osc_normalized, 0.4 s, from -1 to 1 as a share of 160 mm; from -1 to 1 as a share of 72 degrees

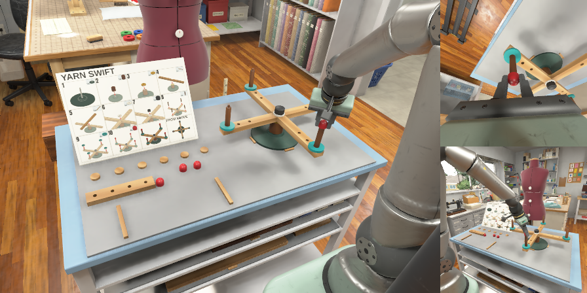R 440 -187 206, 26 -25 -93, 71 71 0, 24. Base. Camera -119 446 714, 70 -36 -62, -42 -91 5

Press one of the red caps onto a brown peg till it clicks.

[0.000, 0.000, -0.025, 0.000, 0.000, 0.000, 0.24, 0.000, 0.000, 0.000]
